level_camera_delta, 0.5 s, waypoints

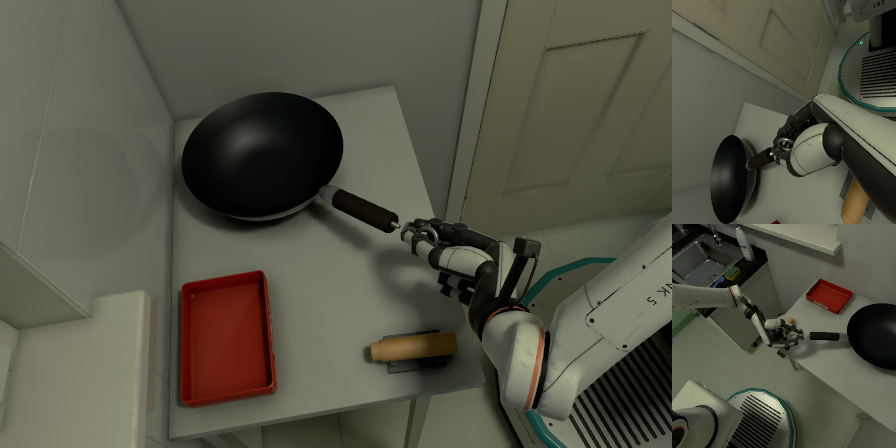R 69 674 409, -73 27 63, 65 56 52, 5, tips 21 55 176, 33 80 179, 8 81 176, -15 61 79, -31 60 72. Base. Camera 1611, -7 84 54, 100 8 0

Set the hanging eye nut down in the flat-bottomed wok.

R504495497501500500495t503510497i498490496m501497498r500500500l501499500
